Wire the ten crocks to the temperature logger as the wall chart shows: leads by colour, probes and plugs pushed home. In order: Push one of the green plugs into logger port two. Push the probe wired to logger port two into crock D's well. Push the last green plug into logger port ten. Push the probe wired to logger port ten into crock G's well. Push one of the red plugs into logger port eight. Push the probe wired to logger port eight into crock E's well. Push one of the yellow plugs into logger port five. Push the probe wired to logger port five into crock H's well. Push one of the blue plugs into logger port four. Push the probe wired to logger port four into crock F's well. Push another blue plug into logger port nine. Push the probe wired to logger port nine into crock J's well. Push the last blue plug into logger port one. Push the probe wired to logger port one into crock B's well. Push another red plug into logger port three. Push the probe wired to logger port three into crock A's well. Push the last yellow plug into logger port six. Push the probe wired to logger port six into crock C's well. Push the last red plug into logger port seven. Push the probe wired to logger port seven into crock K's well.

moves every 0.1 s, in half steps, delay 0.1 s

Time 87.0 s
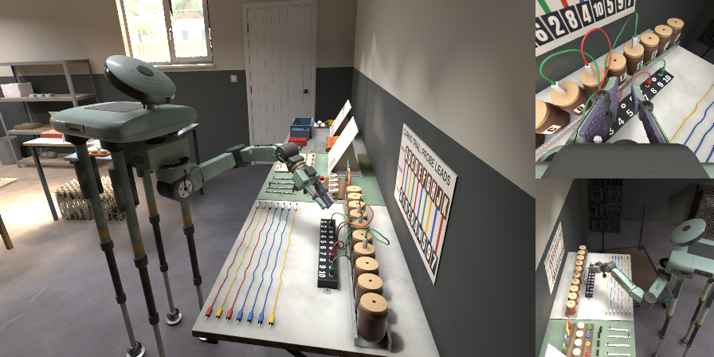C522 R540624494549559436420501440020e455612602

R434500413521526513500e546456449
R437504412519524512500e548456441
R441506412519522512500e548460437
R444510411520522510500e549466429
R445514410521522508500e547464421
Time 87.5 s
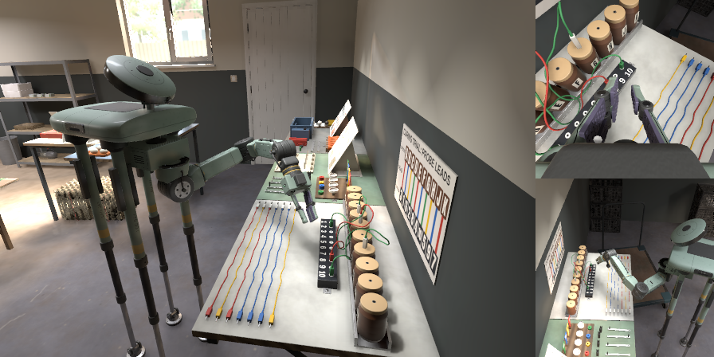C522 R523625470527575440409500459020e467601589

R447518413519522507500e542466416
R448518411520522505500
R450522412520522505500
R450524412520522505500e533480398
R454530414521524504500e528482391
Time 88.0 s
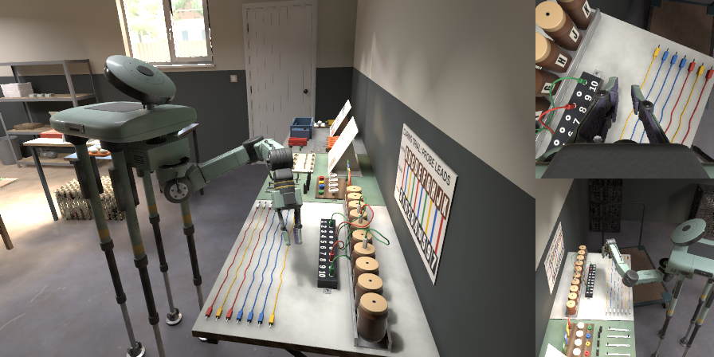C522 R508631444509588453402500481020e481592559

R455534412523524503500e524490385
R459538417524524501500e517498381
R463542419522524500500e509502379
R466548425523526498500e503508383
R473550433524526496500e497512386
